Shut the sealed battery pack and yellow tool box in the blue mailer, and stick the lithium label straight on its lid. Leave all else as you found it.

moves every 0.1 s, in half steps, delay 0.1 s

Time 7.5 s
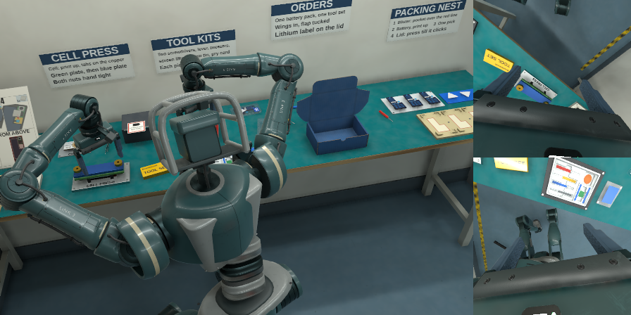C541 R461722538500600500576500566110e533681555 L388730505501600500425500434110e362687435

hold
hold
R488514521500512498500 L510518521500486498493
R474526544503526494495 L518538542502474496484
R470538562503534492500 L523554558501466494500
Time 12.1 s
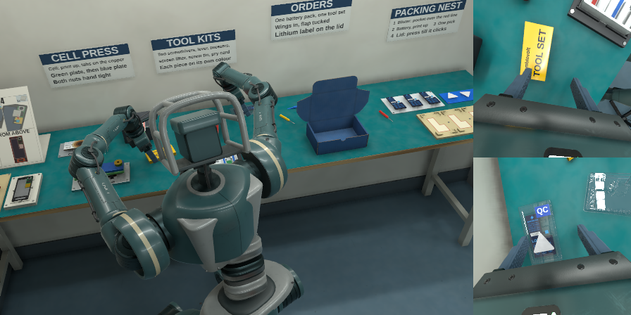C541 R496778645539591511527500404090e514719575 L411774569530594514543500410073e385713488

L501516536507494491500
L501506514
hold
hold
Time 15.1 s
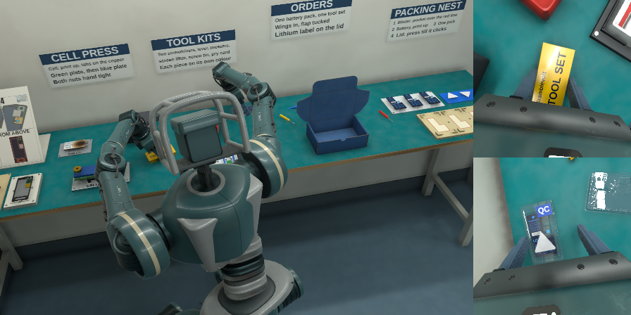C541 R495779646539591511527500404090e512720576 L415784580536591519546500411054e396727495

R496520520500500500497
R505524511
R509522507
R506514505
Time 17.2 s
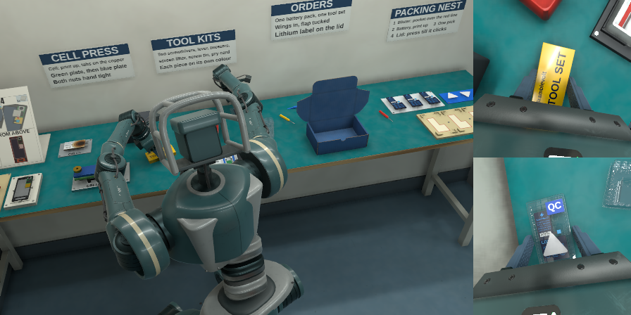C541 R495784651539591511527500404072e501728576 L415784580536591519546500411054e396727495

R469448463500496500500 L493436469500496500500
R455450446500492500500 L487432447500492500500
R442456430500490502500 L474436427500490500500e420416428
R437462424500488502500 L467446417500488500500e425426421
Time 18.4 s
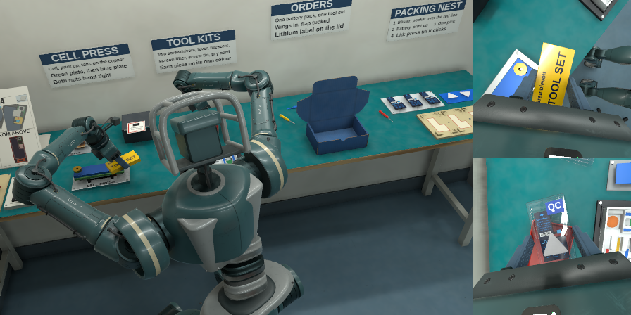C541 R459764608536592518545500411072e511705572 L389757537532591525560500420054e361699452

R431486419500492502500 L418480434498494500500
R431486417500492500500 L415482436498496500500e482506432
R429486417498492500500 L413482440500496500500e488504439
R431484419500492500500 L415482446500496500500
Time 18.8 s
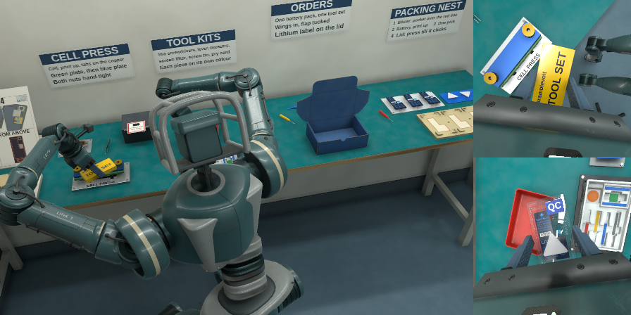C541 R445761590535592521550500414072e502702570 L371753523532591526563500422054e355700436

R431486419500492500500 L422484455500496500500
R431486419500492500500 L437488464498496500500
R431486419500492500500e434486470 L464492479
R431484417500490500500e431484464 L487496493
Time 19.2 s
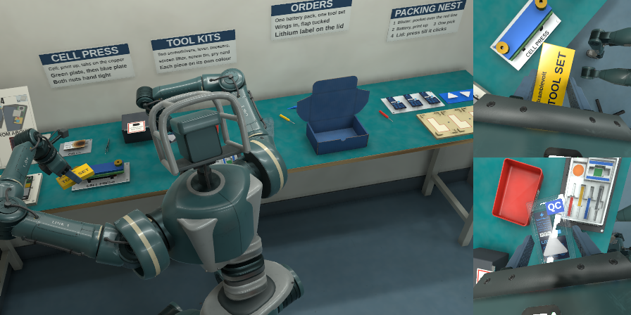C541 R431758573533592523556500417072e489699566 L356750515531591527566500424054e354702426

R431482417500490500500e432476454
R431482417500490500500e431472443
R431482419500492500500e431480442
R435482424500492500500
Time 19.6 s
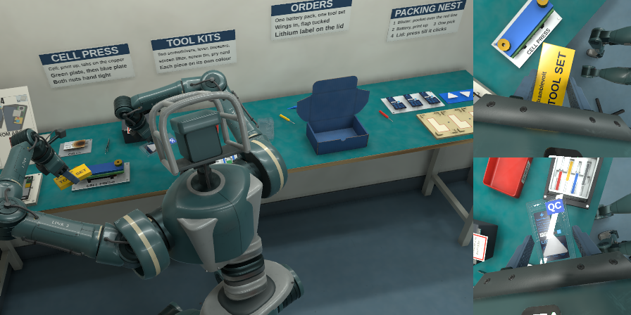C541 R416755555532591525561500421072e474694556 L356750514531591526565500424054e353702426

R442482430500492500500 L500500500
R455484444500492500500e458494452
R475490468e477490468
R491496489
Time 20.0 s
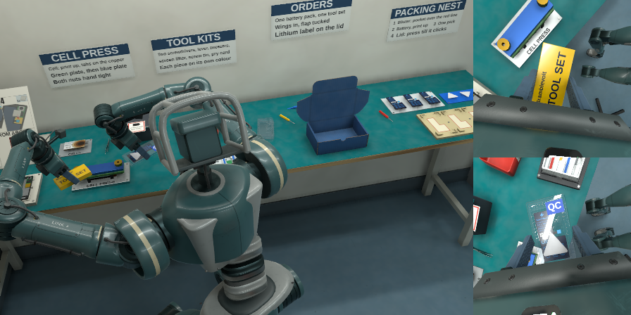C541 R405751542531591527566500424072e462693545 L356750514531591526565500424054e353702426

hold
hold
hold
B499499499
B498496498
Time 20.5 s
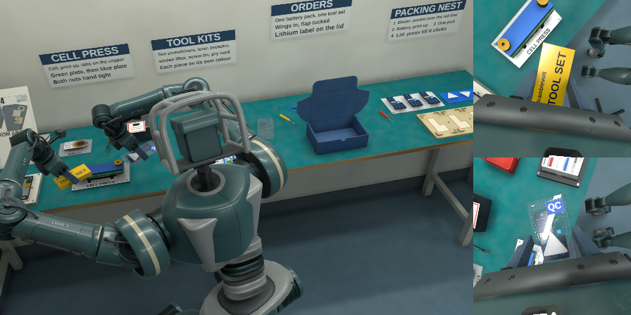C541 R405751541531591527566500424072e461693543 L356750514531591526565500424054e353702426

B497493496
B496491495
B495488493
B494485492
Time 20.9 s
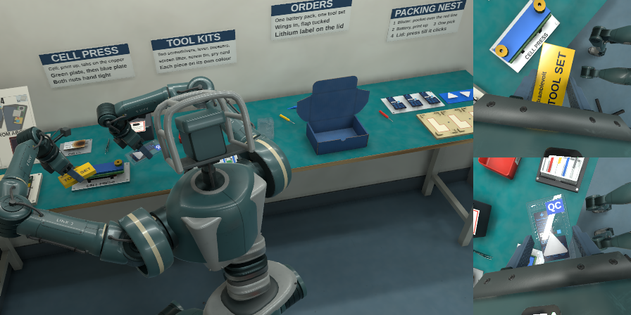C541 R409751543531591526565500424072e465693544 L360750517531591526565500424054e356702428

B493483490
B491481489
B490478488
B489476486
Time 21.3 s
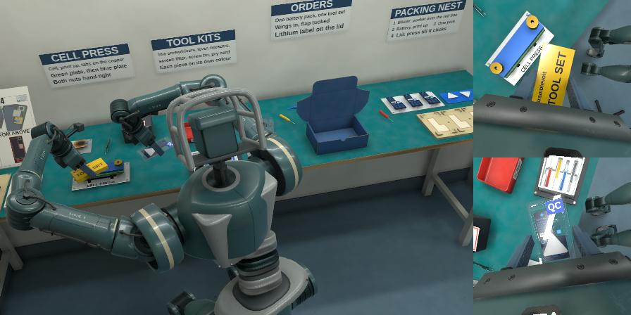C541 R420751547532591525562500422072e475693547 L369750522532591525562500422054e362702434

B489474485
B488472484
B487470483
B486468481
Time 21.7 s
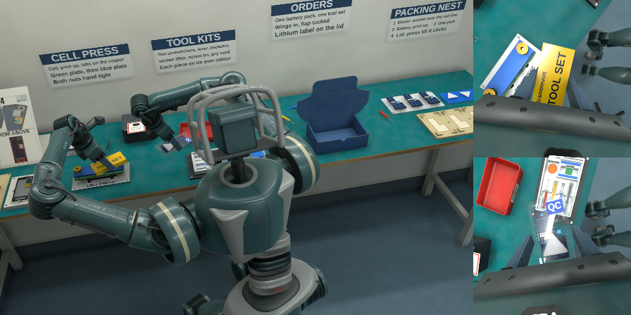C541 R436751554533591524559500419072e490693550 L384750531533591524559500419054e373702442

B485466480
B484465480
B484464479
B484463479
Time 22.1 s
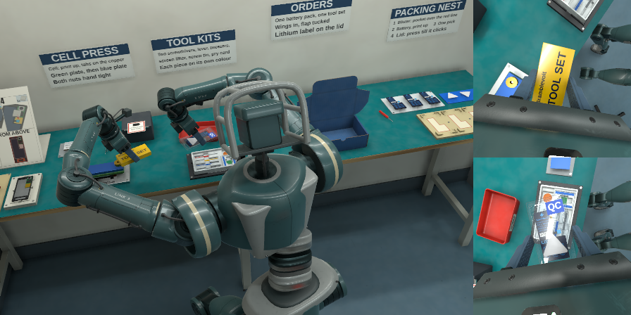C541 R457751560534591522554500416072e511693554 L405750541534591522554500416054e388702452

B483462478
B482461477
B482460477
B482459477
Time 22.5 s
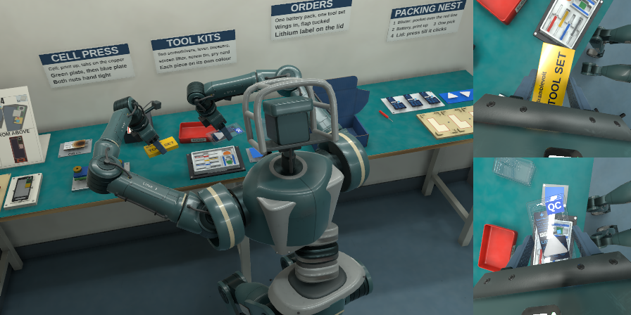C541 R482751566536591520548500412072e534693556 L428750550536591519548500412054e405702463

B482459477
B482459476
B482460476
B482459476
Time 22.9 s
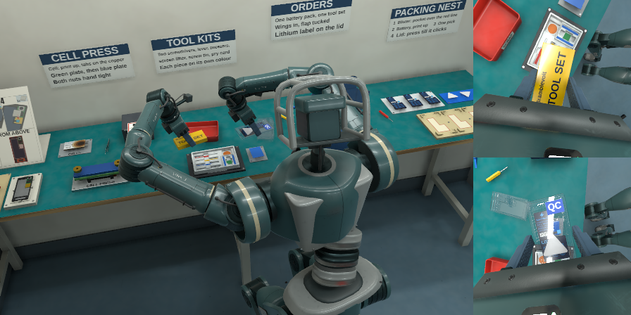C541 R508751571537591517542500409072e559693558 L453750559537591517542500409054e424702473

B482460477
B483460478
B483461478
B483462478
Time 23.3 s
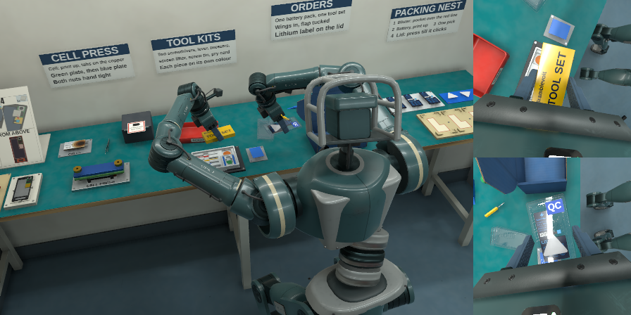C541 R533751574538591515536500407072e584693557 L478750565538591514536500407054e443702482

B483463478
B484464479
B485466480
B486467481
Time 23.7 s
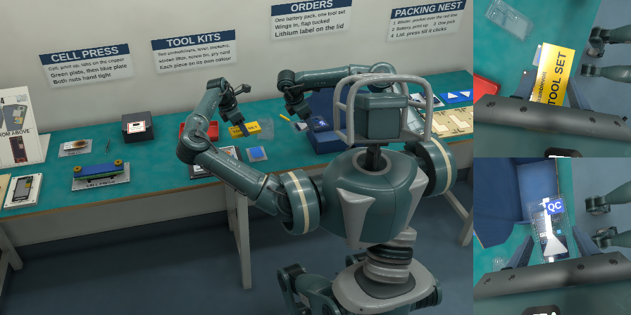C541 R557751575539591512530500405072e607693555 L501750570539591512530500405054e462702489

B487470483
B487471484
B488473485
B489475485
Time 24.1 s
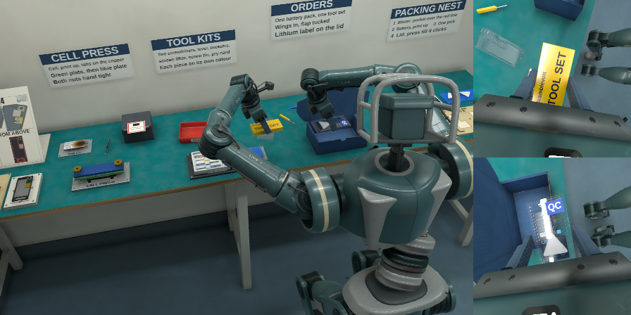C541 R577751575540591510525500403072e626693552 L521750572539591510525500403054e477702494

B490477487
B491480488
B493482490
B494485491
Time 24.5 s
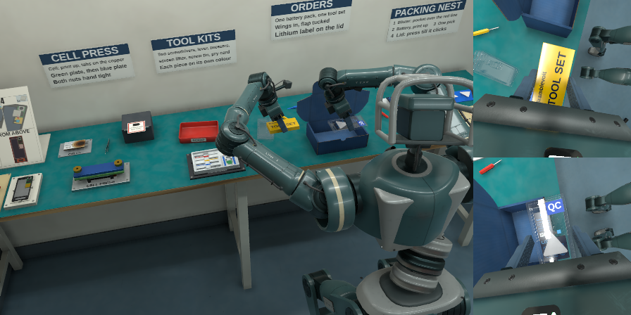C541 R591751574540591509521500402072e640693549 L535750574540591508521500402054e489702497

B495487493
B495490494
B497493496
B498495497
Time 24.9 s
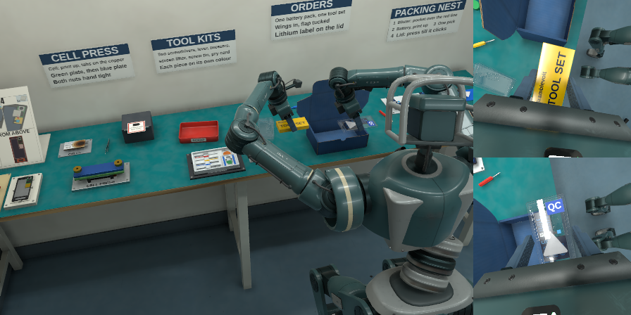C541 R599751573540591508519500402072e648693547 L543750574540591507519500402054e496702499

hold
hold
hold
hold
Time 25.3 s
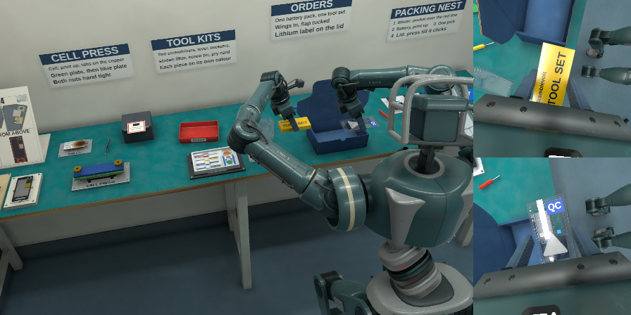C541 R600751573540591508519500402072e650693547 L544750574540591507519500402054e498702499

hold
R495510516 L494518497
R487522533 L488538495
R482534547 L486550495
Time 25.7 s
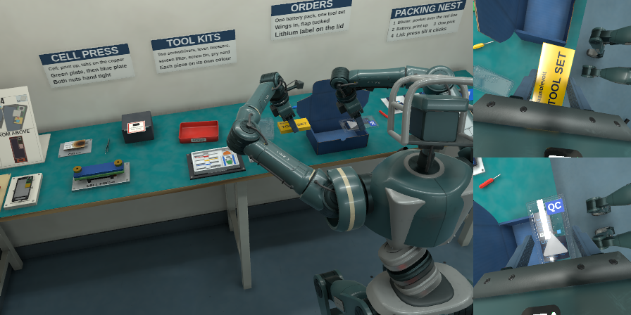C541 R599752575540591508519500402072e649693547 L543752574540591507519500402054e497703499

R481536553 L488544495
R482534549 L492526497
R484528539 L498510500
R492516523
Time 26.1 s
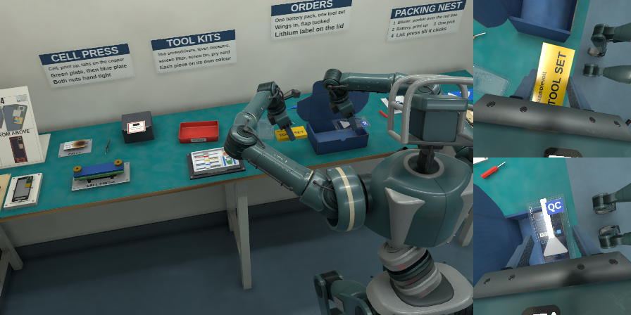C541 R595760585540591507519499402072e642702548 L541759573540591507519500402054e495706498

R497504508
hold
hold
R489522527
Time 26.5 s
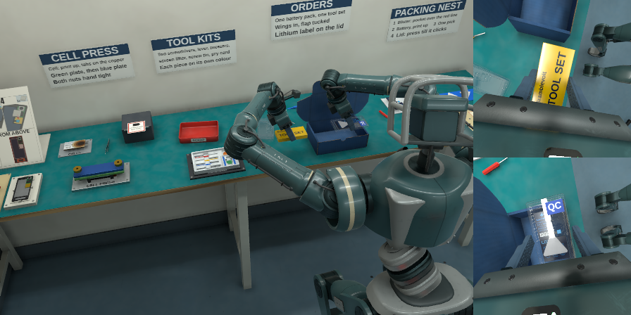C541 R595761587540591508519500402072e639704548 L541760573540591507519500402054e495707498

R480546548
R482566541 L500500500500498500500
R492570517
R499566506
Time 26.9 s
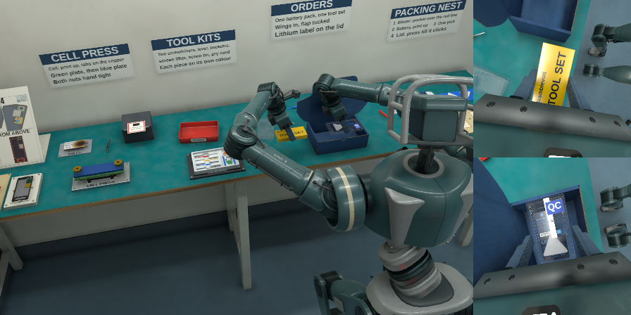C541 R591771594540591507519500402072e632714547 L541760573540591508520500402054e495706498

R500556502
R500544500
R500536500500500500510
R500520500
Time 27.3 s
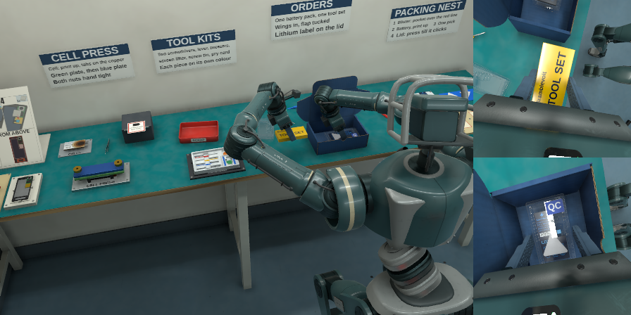C541 R591782595540591508519500402072e631720548 L541759573540591508520500402054e495706498

hold
R500500500
hold
hold
R500458496
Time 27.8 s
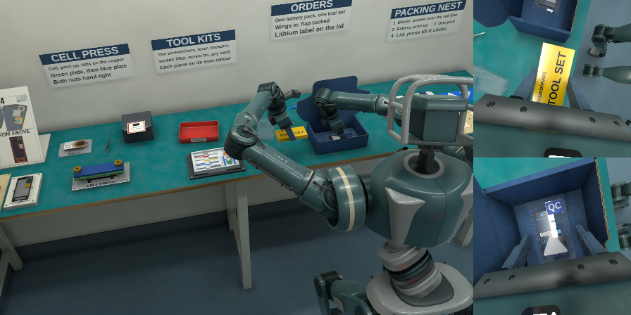C541 R591784595540591508519500402082e631722548 L541759573540591508520500402054e495706498

R503416494
R512402495499500506500
R528416499497500512497 L506500503
R552434507496500520500 L541504516
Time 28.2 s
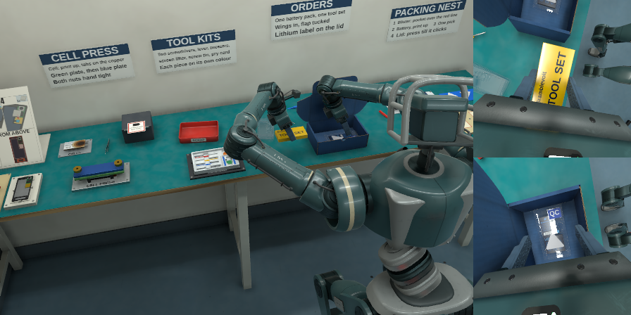C541 R593768594538592508519500402082e634714549 L541760573540591508520500402054e495706498

R567448510496500526497e616440523 L578506529e534486545
R581460513493500532500e631452518 L599508535e547482557
R587464516493500533497 L599506535502500500500e551486557
R589466518493500535500 L599506535e555492557
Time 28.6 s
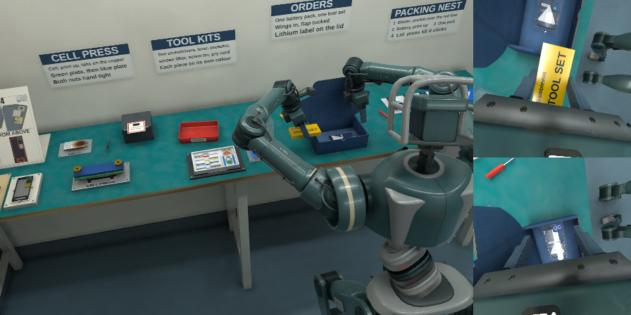C541 R608757596519598504519500402074e657701553 L557761579540591508520499402054e502704506

R585466516493500535497 L599508535e559494556
R587464516491500535500 L599508535e565496556
R589462516491500535497 L599508535e569500555
R589464518493500535500 L591512532e568504548
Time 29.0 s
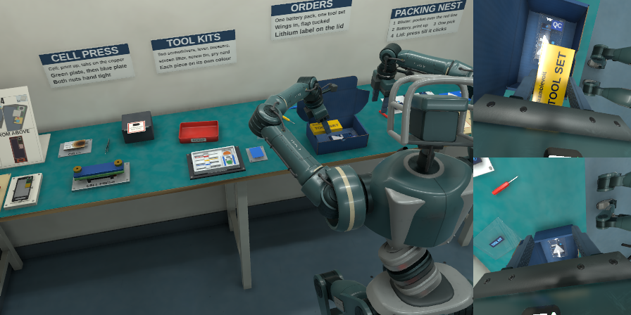C541 R626750600493600499519500402068e685699553 L578763586540591508520500402054e514703518

R585466520493500533497 L580520529
R580470529493500533500 L554538521
R571476539493500533497 L529556511
R561486556493500535500 L510560505
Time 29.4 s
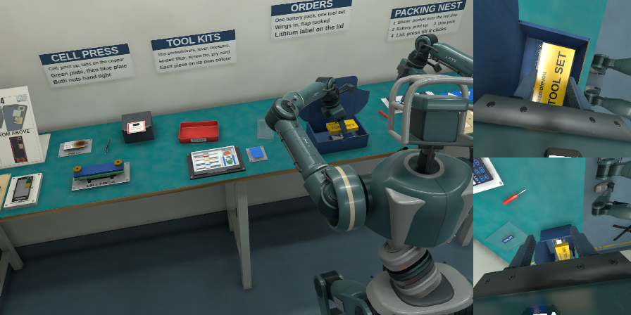C541 R644742606468595494519500402062e703704549 L593769591540591508520500402054e527705527

R553492563493500533497 L502552500
R530498545496500522500 L500544500
R509500517499500508497 L498536500500502500516
L500518500
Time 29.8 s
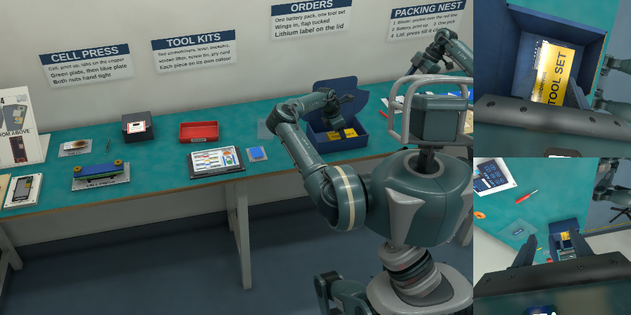C541 R652741616450586490520500402056e703710551 L594780592540591508520500402054e528711529

R500500498500500498497 L500506500
hold
R500498500500500500497
hold
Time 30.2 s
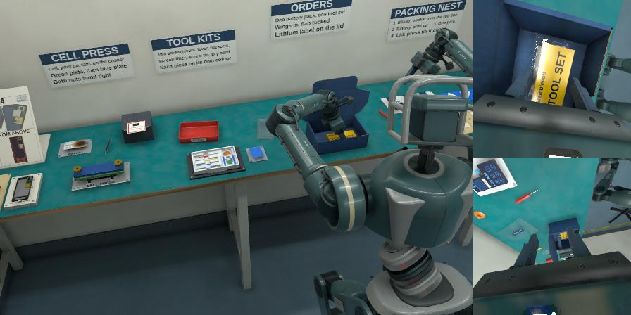C541 R652741616451586490520500402050e702710551 L594781592540591508519500402070e528712530

R500500500500500500497
hold
R500500500500500500497
hold
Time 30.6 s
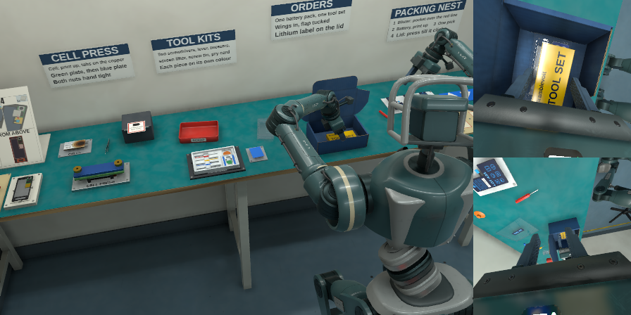C541 R652741616451586490520500402044e702710551 L594781592540591508519500402070e528712530

R500500500500500500497
R498500500500500500486 L500496498
R486500503 L500460496
R467500505 L497418494500498500494
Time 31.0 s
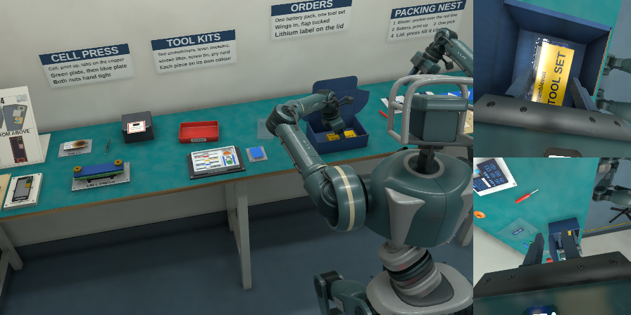C541 R652741616451586490520500402030e702710551 L594780591540591507519500402070e528712529

R451500506 L481402490500498498500e484448474
R443500507 L459412488500500498489
R437500508500500498500 L435428486500500496500
R433500508 L417438484501500494488
